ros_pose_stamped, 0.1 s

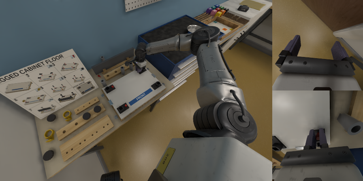R 494 -445 905, 2 9 -100, 97 -26 0, 14. L 78 362 393, -31 44 -84, 93 31 -19, 94. Base. Head -51 62. Camera 200 -50 1471, 30 -37 -88, -78 -63 0
right_pose: {position: {x: 0.4939, y: -0.4454, z: 0.9053}, orientation: {x: -0.792, y: -0.608, z: -0.037, w: 0.031}}
right_gripper: {position: 0.0135}
left_pose: {position: {x: 0.0781, y: 0.3619, z: 0.3929}, orientation: {x: -0.582, y: -0.764, z: -0.082, w: 0.267}}
left_gripper: {position: 0.0940}
base: {forward: 0.0000, left: 0.0000, turn_left: 0.000}
head: {pan: -0.893, tilt: 1.081}

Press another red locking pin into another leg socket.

right_pose: {position: {x: 0.4939, y: -0.4454, z: 0.9013}, orientation: {x: -0.792, y: -0.609, z: -0.037, w: 0.030}}
right_gripper: {position: 0.0044}
left_pose: {position: {x: 0.0778, y: 0.3619, z: 0.3929}, orientation: {x: -0.582, y: -0.764, z: -0.082, w: 0.267}}
head: {pan: -0.891, tilt: 1.081}
